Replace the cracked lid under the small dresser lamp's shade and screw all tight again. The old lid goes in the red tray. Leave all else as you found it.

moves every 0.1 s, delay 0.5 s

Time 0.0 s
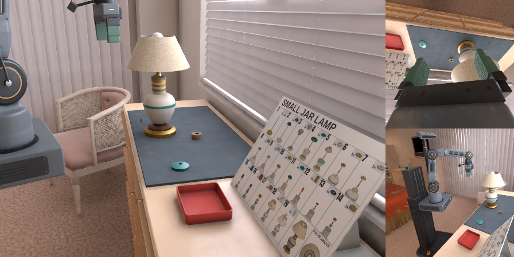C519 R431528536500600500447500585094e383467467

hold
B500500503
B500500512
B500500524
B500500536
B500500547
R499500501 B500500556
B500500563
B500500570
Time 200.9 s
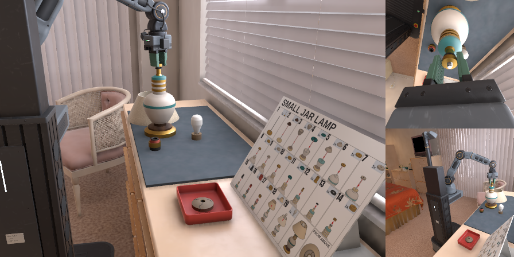C519 R467555584500600500582500558029e399478543

R500500500500556500500
R500500500500535500500
R500500500500513500500
hold
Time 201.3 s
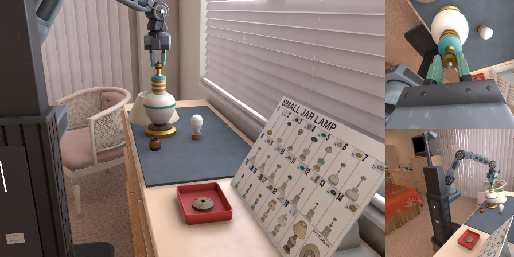C519 R467555584500600500596500472029e398478543

hold
R500500500500500500510
R500500500500500500509
hold
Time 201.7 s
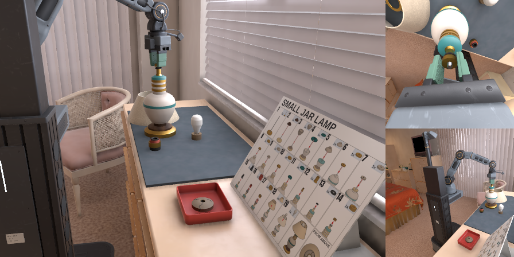C519 R467555584500600500568500427029e398478543

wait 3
R500500500500496500500
R500500500500475500500
R500500500500453500500
R500500500500442500500
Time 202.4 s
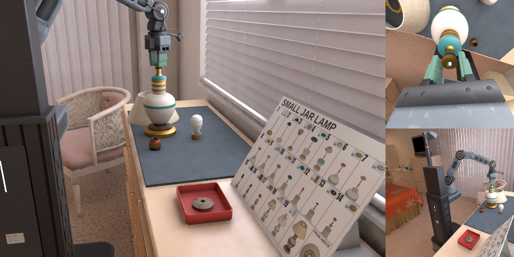C519 R467555584500600500568500427038e398478543

R500500500500441500500
R500500500500441500500
R500500500500440500500
R500500500500440500500
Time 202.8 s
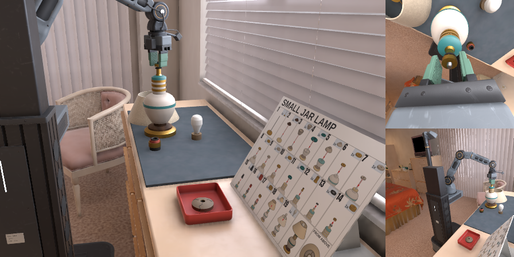C519 R467555584500600500590500456038e398478543

R500500500500441500500
R500500500500440500500
R500500500500440500500
R500500500500440500500
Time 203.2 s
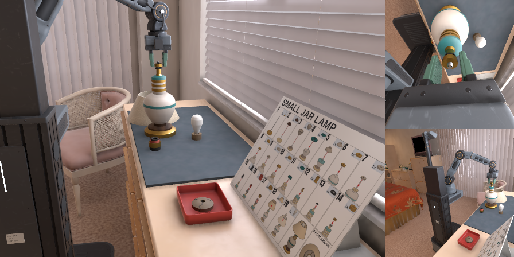C519 R467555584500600500591500542038e398478543

R500500500500440500500
R500500500500440500500
R500500500500440500500
R500500500500440500500
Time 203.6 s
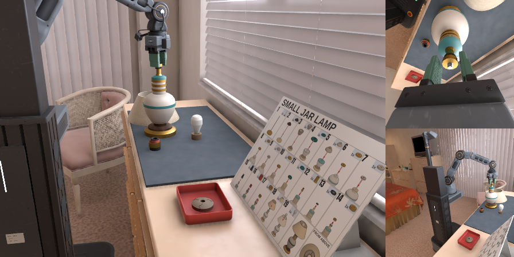C519 R467556584500600500524500597038e398478543

R500500500500440500500
R500500500500440500500
R500500500500441500500
R500499500500440500500
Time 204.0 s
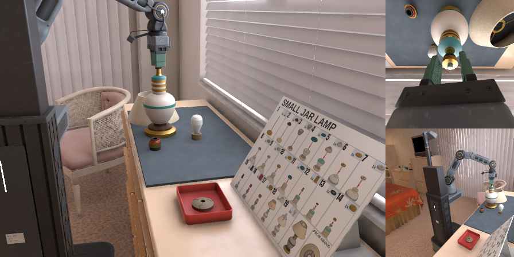C519 R467556584500600500448500586038e398478543

R500499500500440500500
R500500501500440500500
R500500501500440500500
R500500500500440500500
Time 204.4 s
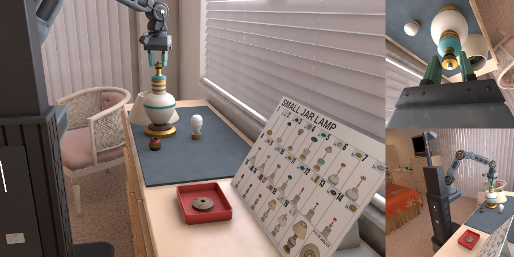C519 R467556584500600500400500502038e399478543

R500500499501441500500
R500500500501440500500
R500500500500444499482
R500500500500465499500
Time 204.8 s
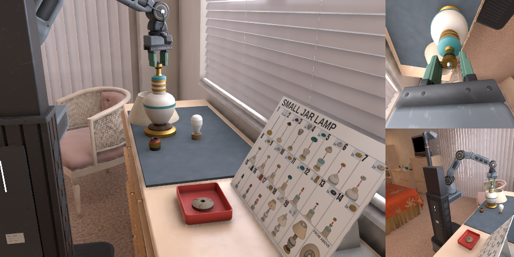C519 R467555584500600500437500423038e399478543

hold
R500500500
hold
hold
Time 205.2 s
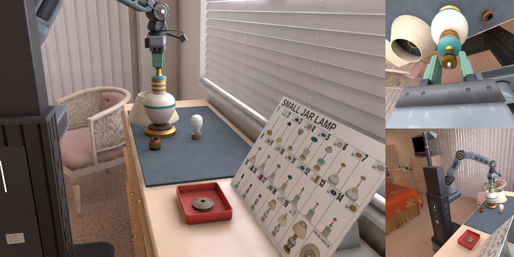C519 R467555584500600500518500402038e399478543

R500500500500504500500
R500500500500525500500
R500500500500547500500
R500500500500558501500
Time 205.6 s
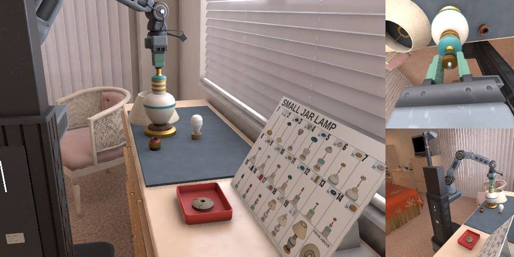C519 R467555584500600500529500404029e398478543

R500500500500560501500
R500500500500561500500
R500500500499561500500
R500500500500560500500
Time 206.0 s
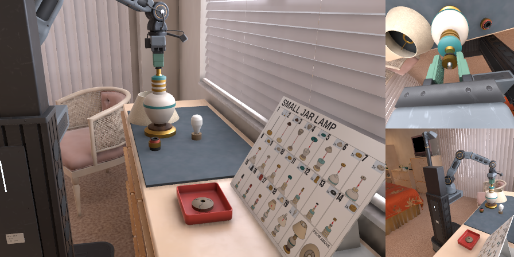C519 R467555584500600500493500400029e398478543

R500500500500560500500
R500500500500560501500
R500500500500561500500
R500500500500560500500
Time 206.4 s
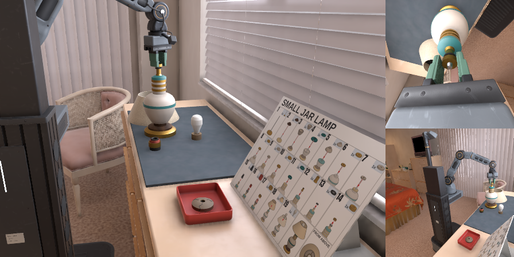C519 R467556584500600500418500443029e399478543

R500500500500560501500
R500500500500559500500
R500500500500560500500
R500500500500561500500
